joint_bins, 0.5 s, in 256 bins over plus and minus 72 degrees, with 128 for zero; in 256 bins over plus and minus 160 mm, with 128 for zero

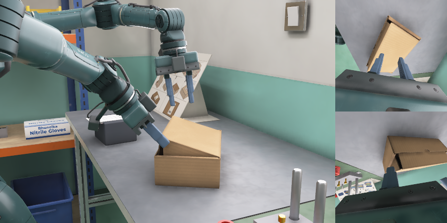R joints 92 33 -110 111 43 -53 85, 518 -50 115, 60 27 -76, -29 95 11, 0. L joints 100 27 -103 80 98 -74 -30, 563 113 177, 14 -10 -99, 98 16 12, 40. Torso joints 339. Base. Camera 555 -816 358, -3 97 -22, 100 3 -1

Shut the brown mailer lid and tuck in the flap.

131 131 137 118 169 139 115 96 124 141 132 130 136 134 154 131 128 128 128 128
